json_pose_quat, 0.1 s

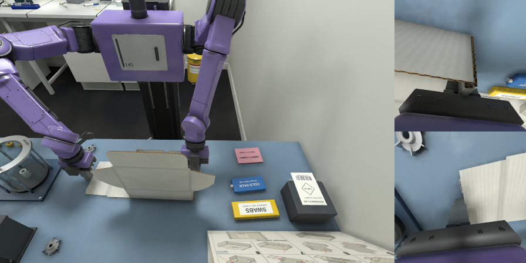R 515 -181 12, 1 0 -100, 4 100 0, 0. L 532 213 28, 45 -2 -89, 4 100 -1, 13. Base. Camera 883 211 655, -68 2 -73, 1 100 2
{"right": {"position": [0.515, -0.181, 0.012], "rotation": [0.003, 0.019, 1.000, -0.001], "gripper": 0.000}, "left": {"position": [0.532, 0.213, 0.028], "rotation": [0.232, 0.018, 0.972, -0.007], "gripper": 0.013}, "base": [0.000, 0.000, 0.000]}

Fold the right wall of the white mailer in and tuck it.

{"right": {"position": [0.516, -0.174, 0.014], "rotation": [0.002, 0.019, 1.000, 0.007]}, "left": {"position": [0.532, 0.214, 0.028], "rotation": [0.233, 0.018, 0.972, -0.009], "gripper": 0.004}}
